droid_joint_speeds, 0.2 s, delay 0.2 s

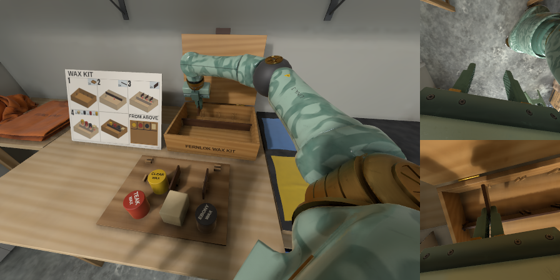R joints 119 46 -112 56 114 -92 93, 676 -491 106, 19 -27 -94, -82 -58 1, 5. L joints 156 58 -110 128 163 -115 35, 378 240 238, -1 0 -100, -94 -34 0, 54. Torso joints 195. Base. Head -46 40. Camera 192 -61 437, 53 -55 -64, -72 -70 0

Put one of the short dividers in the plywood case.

[-0.07, -0.02, 0.01, -0.05, -0.03, 0.07, -0.04, 1.00, 0.00, 0.00, 0.00, 0.00, 0.00, 0.00, 0.00, 0.51, 0.000, 0.000, 0.000, 0.00, 0.00, 0.00]
